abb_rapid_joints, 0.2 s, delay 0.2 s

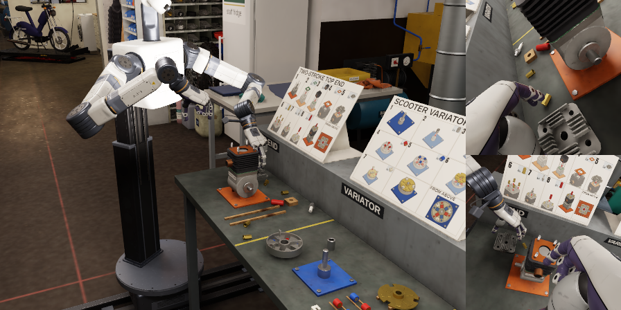R joints 45 63 -22 115 98 -84 5, 455 -244 329, -19 20 -96, 73 68 0, 47, tips 15 5 125, 15 89 126, 6 44 74, -10 40 66, -21 39 60. L joints 59 34 -83 105 35 -59 48, 527 39 75, -1 1 -100, -86 50 1, 96, tips 15 10 124, 23 -104 125, 6 -104 125, -10 -40 66, -22 -39 60. Torso joints 803. Base. Camera 1370 -1501 787, -49 79 -36, 85 52 -1
T_ROB_R: MoveAbsJ [44.9,62.5,-22.3,115.3,97.7,-83.9,4.5], vmax, fine, tool0;
T_ROB_R: g_MoveTo 46.5;
T_ROB_R: Set_thumb [14.9,4.9,124.5];
T_ROB_R: Set_index [14.8,89.0,125.6];
T_ROB_R: Set_middle [6.2,43.8,73.9];
T_ROB_R: Set_ring [-9.8,40.4,66.2];
T_ROB_R: Set_little [-21.4,39.0,59.7];
T_ROB_L: MoveAbsJ [58.7,33.7,-83.3,104.7,35.5,-59.5,48.4], vmax, fine, tool0;
T_ROB_L: g_MoveTo 96.0;
T_ROB_L: Set_thumb [15.0,9.8,123.8];
T_ROB_L: Set_index [23.3,-103.8,124.9];
T_ROB_L: Set_middle [6.3,-104.1,125.0];
T_ROB_L: Set_ring [-10.1,-40.3,65.8];
T_ROB_L: Set_little [-21.6,-38.7,59.6];
Set_torso [803.0];
Set_base [0.0,0.0,0.0];

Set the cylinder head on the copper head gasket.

T_ROB_R: MoveAbsJ [48.1,64.9,-17.1,112.8,113.1,-98.4,-25.6], vmax, fine, tool0;
T_ROB_R: Set_thumb [14.9,4.5,124.5];
T_ROB_R: Set_middle [6.0,43.2,74.3];
T_ROB_R: Set_ring [-10.0,40.4,65.7];
T_ROB_R: Set_little [-21.1,39.0,60.0];
T_ROB_L: MoveAbsJ [57.8,33.1,-83.4,104.1,34.0,-59.6,49.6], vmax, fine, tool0;
T_ROB_L: Set_middle [6.3,-103.9,125.0];
T_ROB_L: Set_ring [-10.2,-40.3,65.7];
T_ROB_L: Set_little [-21.4,-38.6,59.7];
